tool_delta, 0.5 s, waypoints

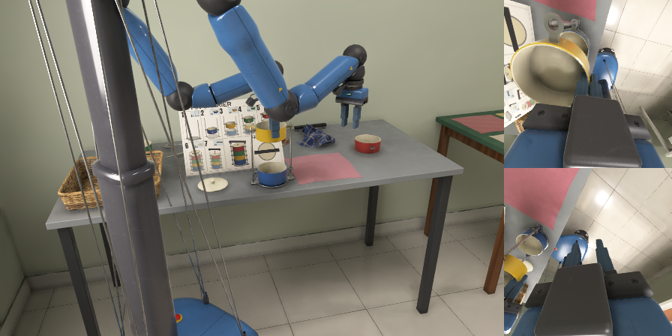R 318 448 1315, 0 100 0, 81 0 -58, 30. L 62 496 1372, 2 100 -1, 22 -1 -98, 6. Base. Camera 715, -2 42 91, 100 4 0

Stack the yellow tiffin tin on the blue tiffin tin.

R500500500 L499500568500500500494 B500500500
